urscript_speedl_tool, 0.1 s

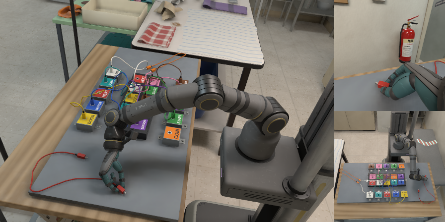R -83 751 524, 51 71 -49, -70 1 -71, 3, tips 14 28 104, 13 51 105, 6 37 57. Base. Camera 780, 6 63 77, 100 -9 0

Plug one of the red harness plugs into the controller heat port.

speedl(in_tool([-0.003, 0.001, 0.003, 0.00, 0.44, -0.01]), a=5)
rq_move(254)
set_thumb([0.000, 0.000, 0.000])
set_index([0.000, 0.000, 0.000])
set_middle([0.000, 0.000, 0.000])
set_base([0.000, 0.000, 0.00])
